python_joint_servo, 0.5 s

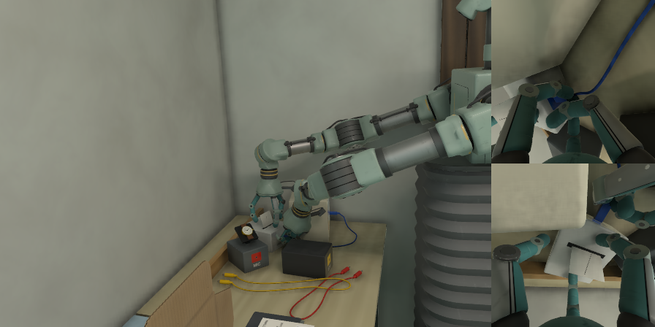R joints 69 11 -64 37 93 -100 -8, 662 -169 83, 3 5 -100, 48 87 6, 82, tips 0 -49 147, 41 23 146, -44 25 147. L joints 71 4 -106 67 73 -43 71, 585 -114 32, 33 -41 -85, -86 23 -45, 15, tips 0 -28 101, 8 -3 131, -9 -4 131. Torso joints 433. Base. Camera 338 1173 625, 28 -93 -24, -96 -26 -8
right.servo_j([1.202, 0.196, -1.123, 0.652, 1.627, -1.738, -0.143])
right.gripper.move(0.082)
right.move_thumb(0.000, -0.049, 0.147)
right.move_index(0.041, 0.023, 0.146)
right.move_middle(-0.044, 0.025, 0.147)
left.servo_j([1.233, 0.063, -1.850, 1.175, 1.275, -0.758, 1.238])
left.gripper.move(0.015)
left.move_thumb(0.000, -0.028, 0.101)
left.move_index(0.008, -0.003, 0.131)
left.move_middle(-0.009, -0.004, 0.131)
torso.move(0.433)
base.move(0.000, 0.000, 0.000)

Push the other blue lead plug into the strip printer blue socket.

right.servo_j([1.155, 0.220, -1.134, 0.726, 1.608, -1.725, -0.052])
right.move_thumb(0.000, -0.048, 0.146)
right.move_index(0.043, 0.026, 0.147)
right.move_middle(-0.042, 0.023, 0.147)
left.servo_j([1.235, 0.043, -1.843, 1.118, 1.329, -0.749, 1.171])
left.gripper.move(0.000)
left.move_index(0.002, -0.003, 0.127)
left.move_middle(-0.002, -0.002, 0.127)
